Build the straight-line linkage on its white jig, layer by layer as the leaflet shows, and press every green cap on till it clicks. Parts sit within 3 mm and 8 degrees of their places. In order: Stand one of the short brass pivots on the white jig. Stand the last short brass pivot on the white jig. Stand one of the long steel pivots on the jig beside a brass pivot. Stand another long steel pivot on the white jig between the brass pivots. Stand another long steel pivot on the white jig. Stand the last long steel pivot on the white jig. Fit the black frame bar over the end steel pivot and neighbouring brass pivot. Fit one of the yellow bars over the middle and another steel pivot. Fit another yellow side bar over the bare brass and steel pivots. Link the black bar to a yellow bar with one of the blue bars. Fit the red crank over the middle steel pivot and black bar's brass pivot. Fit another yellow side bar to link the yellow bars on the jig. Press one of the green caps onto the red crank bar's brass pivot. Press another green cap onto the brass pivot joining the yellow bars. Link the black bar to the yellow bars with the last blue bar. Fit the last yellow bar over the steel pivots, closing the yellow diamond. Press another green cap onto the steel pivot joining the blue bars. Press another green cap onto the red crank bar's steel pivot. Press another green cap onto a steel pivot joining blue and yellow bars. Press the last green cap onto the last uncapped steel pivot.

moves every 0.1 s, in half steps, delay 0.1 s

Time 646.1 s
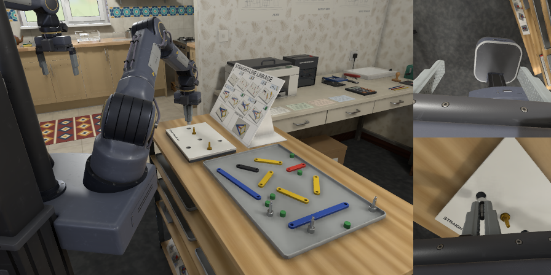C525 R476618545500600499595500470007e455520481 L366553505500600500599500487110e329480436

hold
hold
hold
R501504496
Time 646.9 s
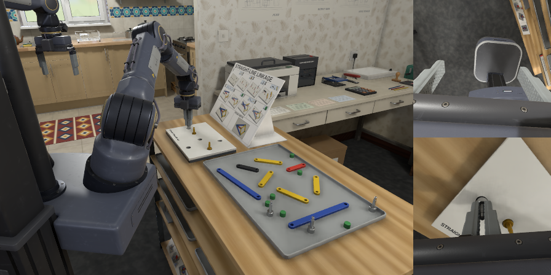C525 R476622545500600500595500470007e454522482 L366553505500600500599500487110e329480436

R499514497
R501508498
hold
hold
R501502498500500500511
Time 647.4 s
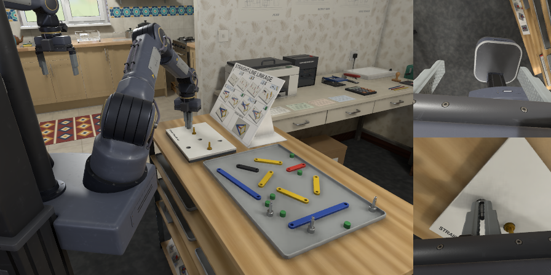C525 R476624545500600500595500470007e454523483 L366553505500600500599500487110e329480437

hold
hold
hold
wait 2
R499490497
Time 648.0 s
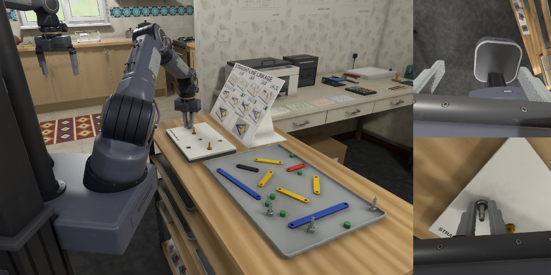C525 R476625545500600500595500470018e454524483 L366553505500600500599500487110e329480437

R501474498
R501456496500500500503
R503438493
R510442474500502500500
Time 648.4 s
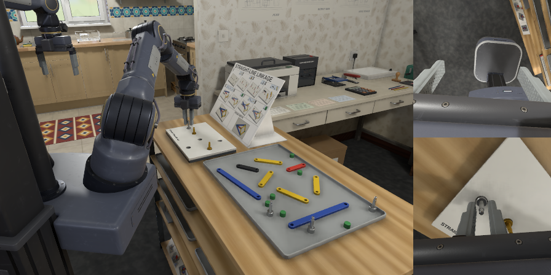C525 R477620545500600500595500470018e454520481 L366553505500600500599500487110e329480436

R524460443
R536480417500502500500
R542490403500504500500
R542496398500504500500
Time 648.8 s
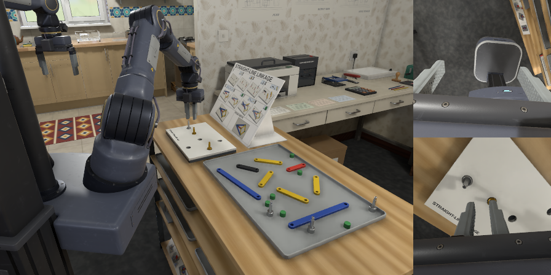C525 R481611534500600500595500468021e456509474 L366553505500600500599500487110e329480436

R544498397500504500500
R543498399498504499500e520462459
R545498395498504499500
R543498399
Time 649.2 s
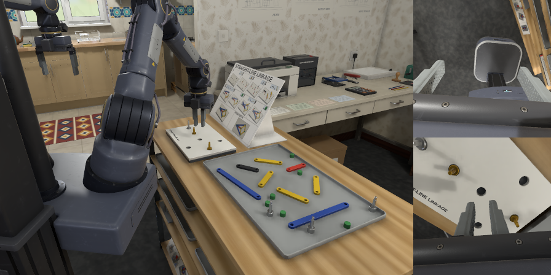C525 R492610510500600500594500465021e463496461 L366553505500600500599500487110e329480437

R544500397500504500500
R543500399
R544498397498504499500
R545498395498504499500
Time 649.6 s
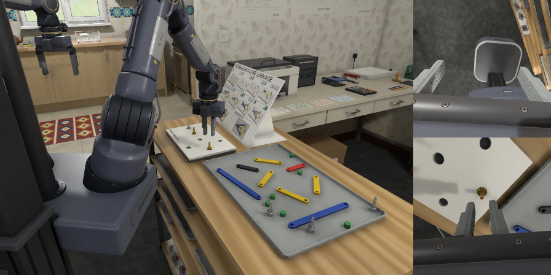C525 R502610488500600500593500463021e472489449 L366553505500600500599500487110e329480437

R543498399
R544498397500504500500
R544500397500504500500
R543500401e525492456
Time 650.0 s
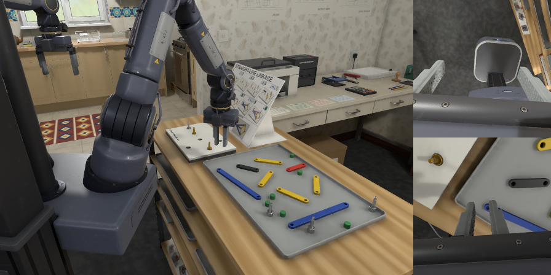C525 R511610468500600500592500461021e478486440 L366553505500600500599500487110e329480437

R543498399498504499500
R543498399
R543500399500504500500
R544500397500504500500
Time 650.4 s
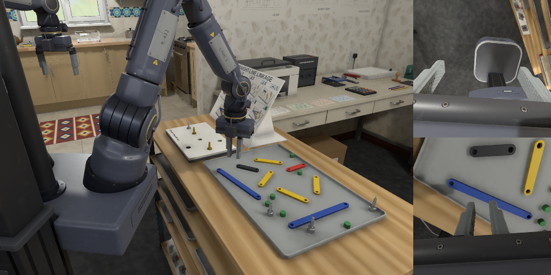C525 R523610444500600500591500458021e486485426 L366553505500600500599500487110e329480437

R544498397498504499500
R544498397498504499500
R541500400500504500500
R543504401
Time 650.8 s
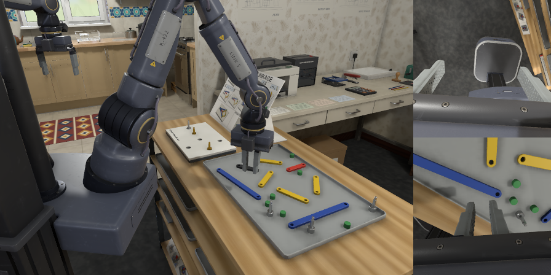C525 R533610421500600500590500455021e492486420 L366553505500600500599500487110e330480437

R539508410500502500500
R529514432
R518518453498502499500
R508516475
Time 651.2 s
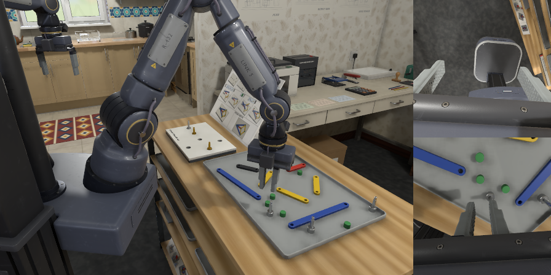C525 R541613404499600500589501454021e499491419 L366553504500600500599500487110e330480437

R502512488
R500508496
hold
hold
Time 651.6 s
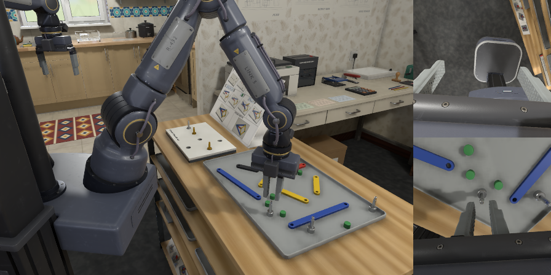C525 R542616402500600500589500454021e501492419 L366553505500600500599500487110e330480437

hold
R499512497
R499526497
R498538499
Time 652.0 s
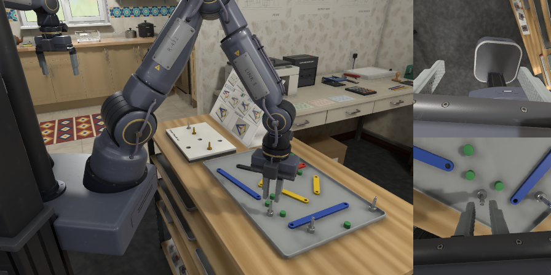C525 R541618402500600500589500454021e502493419 L366553504500600500599500487110e330480437

R498542499
R498536499
R499520497
R499508497
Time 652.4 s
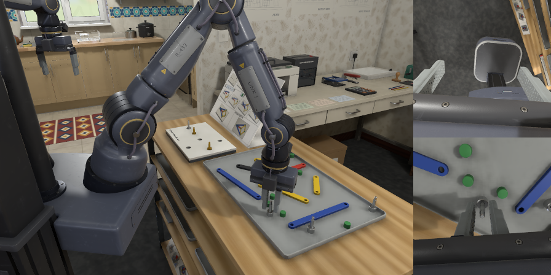C525 R542626402500600500589500454021e508498420 L366553505500600500599500487110e330480437

R498502499
hold
R498498499501500498480
hold
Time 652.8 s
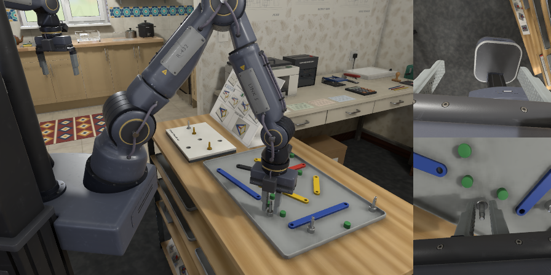C525 R542627402500600500589500454021e509499420 L366553505500600500599500487110e330480437

hold
hold
hold
hold
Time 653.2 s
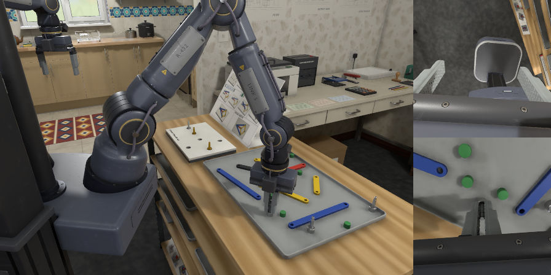C525 R542627402500600500589500454007e509499420 L366553505500600500599500487110e330480437

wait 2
R499484497
R498468499
R494444510e457466505
R487426523e439454502
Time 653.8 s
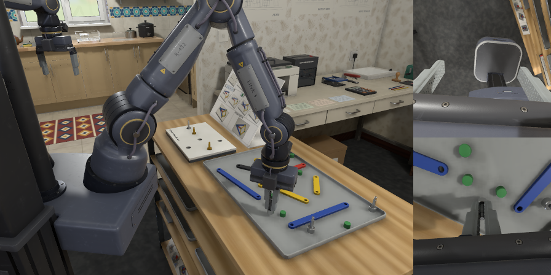C525 R541622402500600500589499454007e504494420 L366553504500600500599500487110e330480437

R477430549
R466450572
R460474587
R457486595
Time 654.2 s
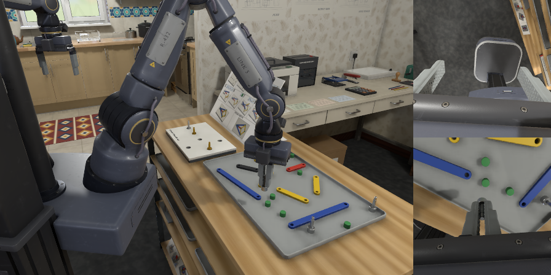C525 R536609415501600500589499454007e490485419 L366553504500600500599500487110e330480437

R456494597
R454498596
R456500597
R456500597
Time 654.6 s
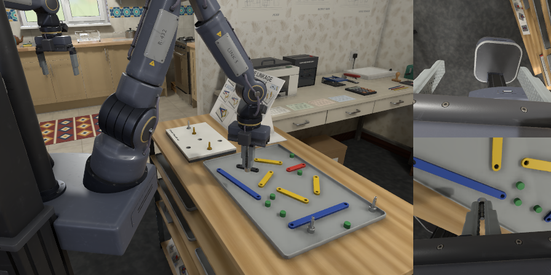C525 R527608433501600499589499454007e486484422 L366553505500600500599500487110e330480437

R456498597
R455498594
R456498592e471508553
R458498593e468510556
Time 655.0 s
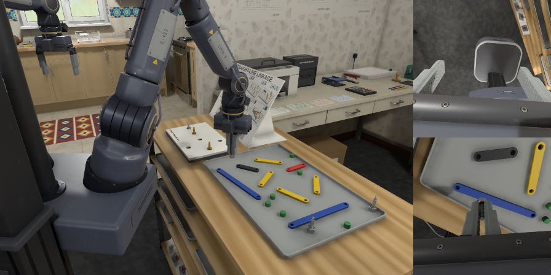C525 R518609455501600499589499454007e481484432 L366553505500600500599500487110e330480437

R456498597
R457498595
R458498593
R458498593
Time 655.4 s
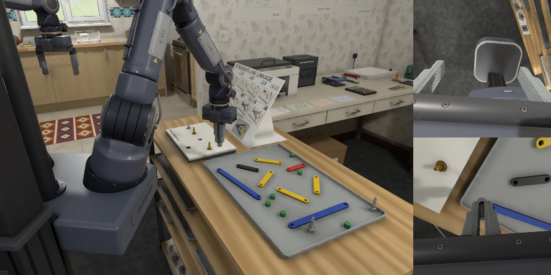C525 R508608476501600499589499454007e474487444 L366553505500600500599500487110e329480437

R458498593
R456500597
R457504595
R458510591
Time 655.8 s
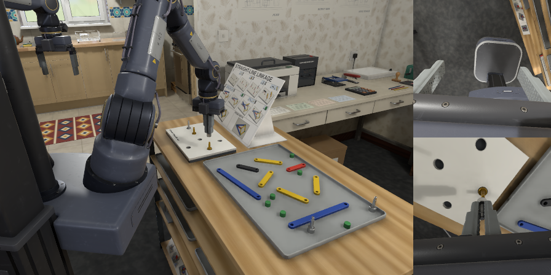C525 R498609497500600499589499454007e466492455 L366553505500600500599500487110e329480437

R466524577
R475536559e481544550
R485536533
R493530512
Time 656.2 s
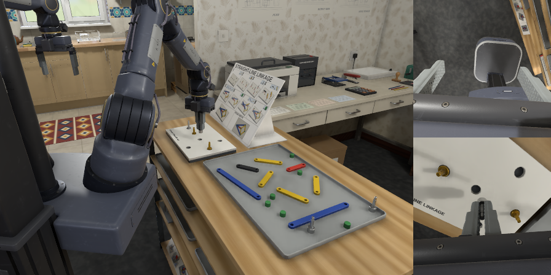C525 R491614514500600499589499454007e461500466 L366553505500600500599500487110e329480437

R499520502
R501510498
hold
hold
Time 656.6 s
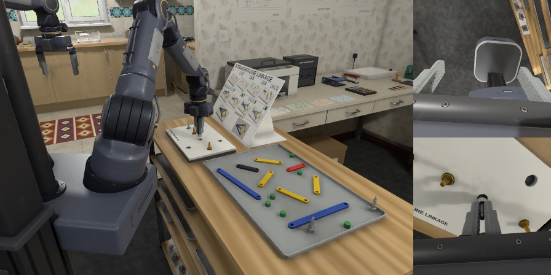C525 R490619516500600500589500454007e461504469 L366553505500600500599500487110e329480436

hold
R499506497
R499512497
R501516498
R501516498
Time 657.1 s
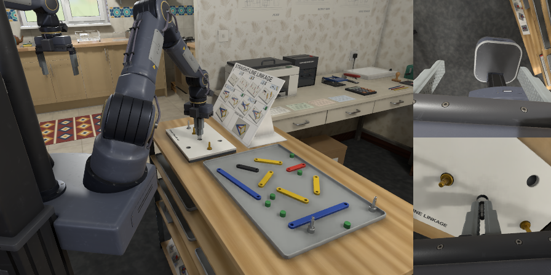C525 R490621516500600500589500454007e461505470 L366553505500600500599500487110e329480437

R499516497
R499514497
R501508498
hold
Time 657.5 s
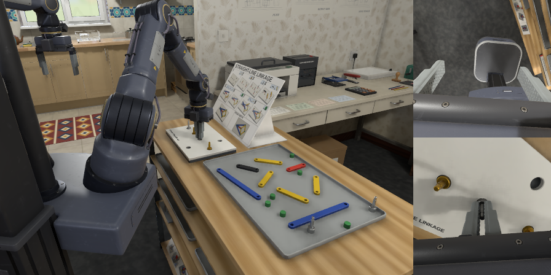C525 R490624516500600500589500454007e462507472 L366553505500600500599500487110e329480437

hold
R501502498500500500511
hold
hold
hold
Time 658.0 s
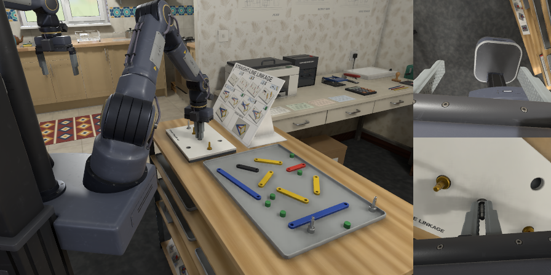C525 R490625516500600500589500454018e462507472 L366553505500600500599500487110e329480437

R499496497
R499484497
R501468498
R501450496
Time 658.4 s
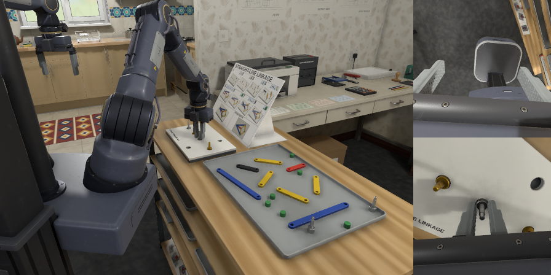C525 R490622516500600500589500454018e462505470 L366553505500600500599500487110e329480437

R505440487500500500503
R519448462
R535468438
R546484421
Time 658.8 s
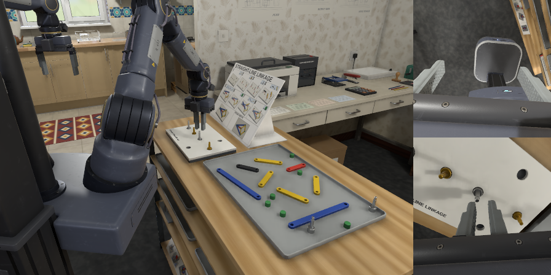C525 R492612512500600500589500454018e462499464 L366553505500600500599500487110e329480437

R549494412
R551498406
R551498406e533480459
R549498405e530482460
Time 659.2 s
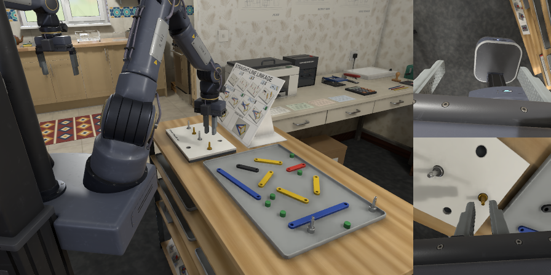C525 R503610494500600500589500454021e470492454 L366553505500600500599500487110e329480437

R551498406
R551500408
R551500406
R552498404
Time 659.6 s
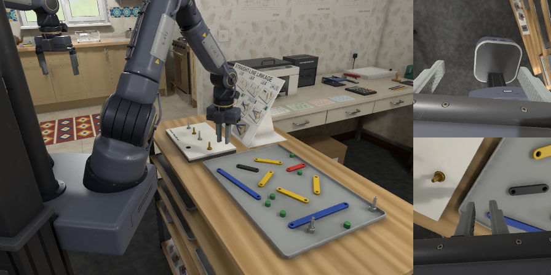C525 R516611471500600500589500454021e480488442 L366553505500600500599500487110e329480437

R551498406
R549500405
R549498407
R552498404
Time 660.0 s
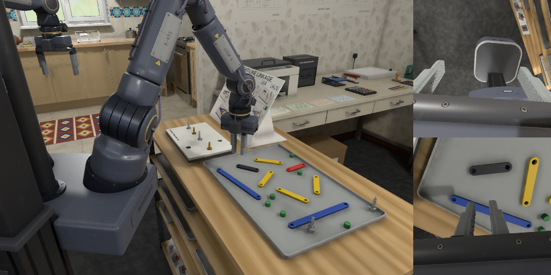C525 R527610451500600500589500454021e487487431 L366553505500600500599500487110e329480437

R551498408
R551498406
R551498408
R549500407
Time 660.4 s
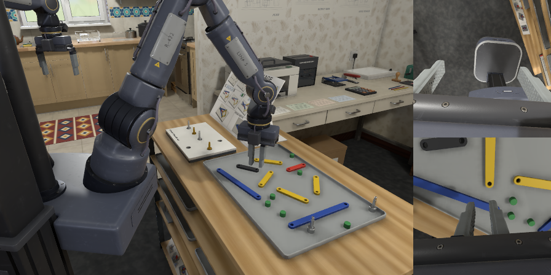C525 R538610433500600500589500454021e492488426 L366553504500600500599500487110e329480437

R549500407
R549498407
R552498404
R551500406e543530489
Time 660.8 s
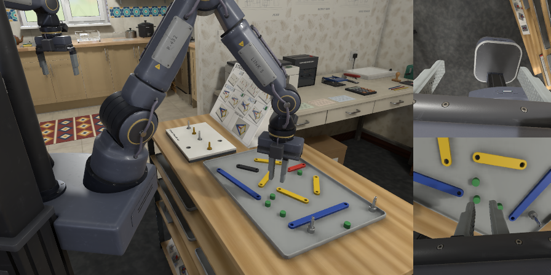C525 R549610413500600500589500454021e500491422 L366553505500600500599500487110e330480437

R549502407
R543506416500500500500
R536510428
R525516452
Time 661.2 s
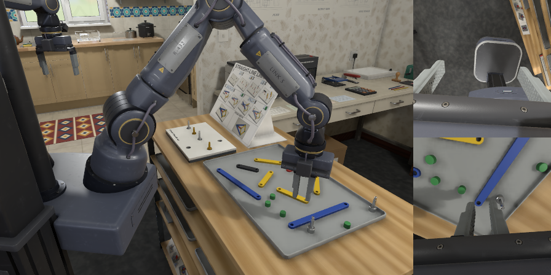C525 R560611394500600500589500454021e509499418 L366553505500600500599500487110e330480437

R513518473
R505514487
R502508494
hold
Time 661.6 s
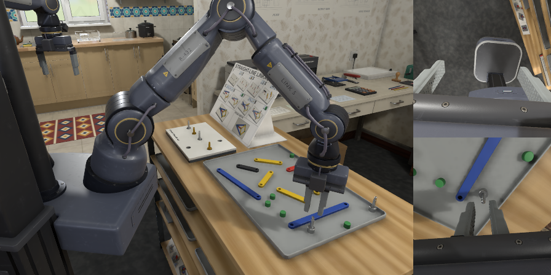C525 R564615387500600500589500454021e515504416 L366553504500600500599500487110e330480437

hold
hold
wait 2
R496498499
hold
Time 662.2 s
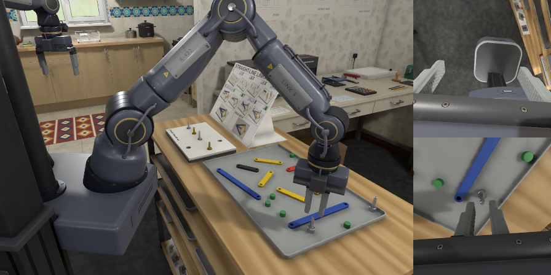C525 R564616386500600500589500454021e515504416 L366553504500600500599500487110e330480437

hold
R498498499
hold
R498500499
R498512499
R501524498
R501536498
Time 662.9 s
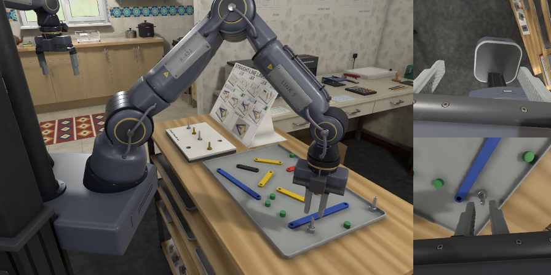C525 R564618387500600500589500454021e516506416 L366553504500600500599500487110e330480437

R499542497
R496534499
R496522499
hold
